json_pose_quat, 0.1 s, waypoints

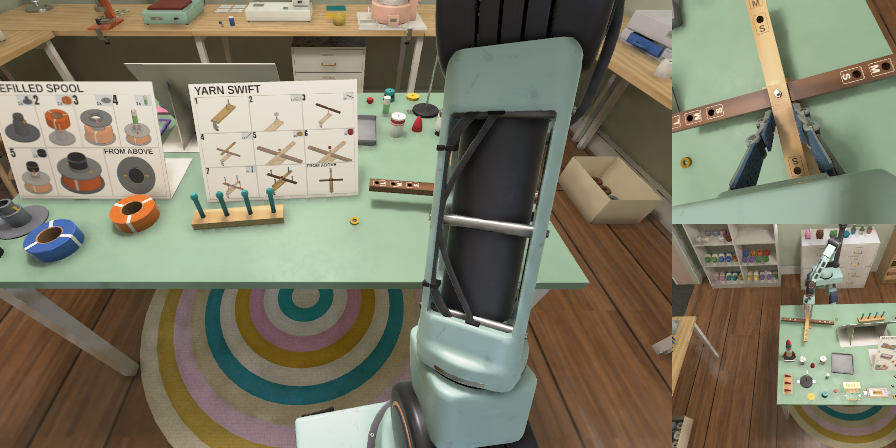R 509 -277 80, 45 -12 -89, -27 -96 0, 32. Base. Camera -2 122 597, 67 -11 -74, -16 -99 0
{"arm": {"position": [0.509, -0.277, 0.080], "rotation": [0.032, 0.962, -0.131, 0.237], "gripper": 0.032}, "base": [0.000, 0.000, 0.000]}

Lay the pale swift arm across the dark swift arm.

{"arm": {"rotation": [0.032, 0.962, -0.131, 0.238], "gripper": 0.020}}
